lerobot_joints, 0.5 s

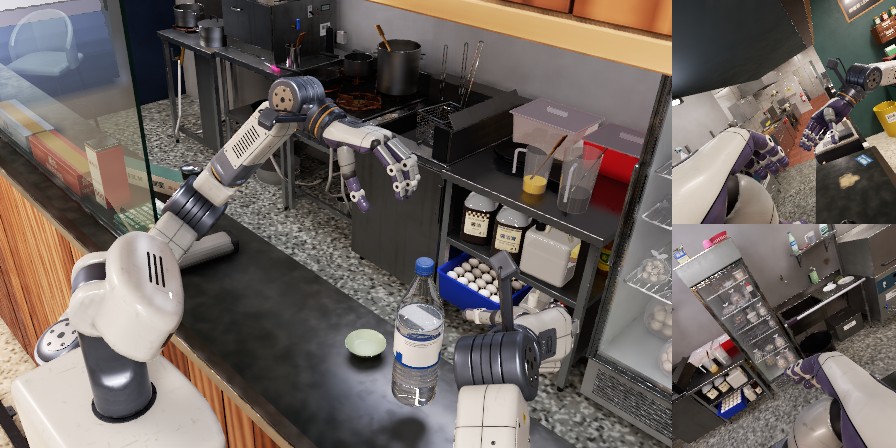R joints 22 114 15 119 106 -47 100, 476 -289 371, 48 74 -47, 82 -57 -6, 96, tips 15 -12 123, 21 106 124, 4 106 125, -13 107 122, -28 104 102. L joints 106 22 -49 78 118 -70 -4, 479 -42 445, -5 -56 -83, -21 81 -54, 58, tips 15 -10 124, 21 -83 125, 4 -83 125, -12 -84 122, -27 -86 109. Torso joints 853. Base. Camera -165 -625 925, 58 62 -52, 73 -68 0
{"right_j1.pos": 21.5, "right_j2.pos": 113.6, "right_j3.pos": 15.1, "right_j4.pos": 119.2, "right_j5.pos": 105.7, "right_j6.pos": -46.9, "right_j7.pos": 100.3, "right_grip.pos": 100, "right_thumb_x.pos": 15.0, "right_thumb_y.pos": -12.0, "right_thumb_z.pos": 123.1, "right_index_x.pos": 21.1, "right_index_y.pos": 105.7, "right_index_z.pos": 124.2, "right_middle_x.pos": 4.0, "right_middle_y.pos": 106.3, "right_middle_z.pos": 125.3, "right_ring_x.pos": -12.5, "right_ring_y.pos": 106.7, "right_ring_z.pos": 121.6, "right_little_x.pos": -28.1, "right_little_y.pos": 104.4, "right_little_z.pos": 102.2, "left_j1.pos": 106.4, "left_j2.pos": 22.0, "left_j3.pos": -49.1, "left_j4.pos": 77.6, "left_j5.pos": 117.9, "left_j6.pos": -70.0, "left_j7.pos": -3.6, "left_grip.pos": 60, "left_thumb_x.pos": 15.2, "left_thumb_y.pos": -10.3, "left_thumb_z.pos": 124.3, "left_index_x.pos": 21.0, "left_index_y.pos": -83.1, "left_index_z.pos": 125.2, "left_middle_x.pos": 4.1, "left_middle_y.pos": -83.3, "left_middle_z.pos": 125.1, "left_ring_x.pos": -12.4, "left_ring_y.pos": -84.0, "left_ring_z.pos": 121.6, "left_little_x.pos": -27.3, "left_little_y.pos": -86.1, "left_little_z.pos": 109.2, "t1.pos": 852.7, "forward.pos": 0.0, "left.pos": 0.0, "turn_left.pos": 0.0}

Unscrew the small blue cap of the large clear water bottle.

{"right_j1.pos": -2.4, "right_j2.pos": 109.9, "right_j3.pos": 16.8, "right_j4.pos": 124.6, "right_j5.pos": 96.7, "right_j6.pos": -16.5, "right_j7.pos": 99.2, "right_grip.pos": 100, "right_thumb_x.pos": 14.9, "right_thumb_y.pos": -12.0, "right_thumb_z.pos": 123.1, "right_index_x.pos": 21.1, "right_index_y.pos": 105.6, "right_index_z.pos": 124.3, "right_middle_x.pos": 3.9, "right_middle_y.pos": 106.3, "right_middle_z.pos": 125.3, "right_ring_x.pos": -12.6, "right_ring_y.pos": 106.7, "right_ring_z.pos": 121.6, "right_little_x.pos": -28.1, "right_little_y.pos": 104.4, "right_little_z.pos": 102.2, "left_j1.pos": 108.1, "left_j2.pos": 17.2, "left_j3.pos": -51.6, "left_j4.pos": 71.8, "left_j5.pos": 113.0, "left_j6.pos": -77.9, "left_j7.pos": -24.7, "left_grip.pos": 61, "left_thumb_x.pos": 15.4, "left_thumb_y.pos": -10.1, "left_thumb_z.pos": 124.3, "left_index_x.pos": 20.9, "left_index_y.pos": -83.2, "left_index_z.pos": 125.2, "left_middle_x.pos": 4.1, "left_middle_y.pos": -83.1, "left_middle_z.pos": 125.1, "left_ring_x.pos": -12.5, "left_ring_y.pos": -83.8, "left_ring_z.pos": 121.6, "left_little_x.pos": -27.3, "left_little_y.pos": -86.2, "left_little_z.pos": 109.2, "t1.pos": 852.1, "forward.pos": 0.0, "left.pos": -0.2, "turn_left.pos": 0.0}
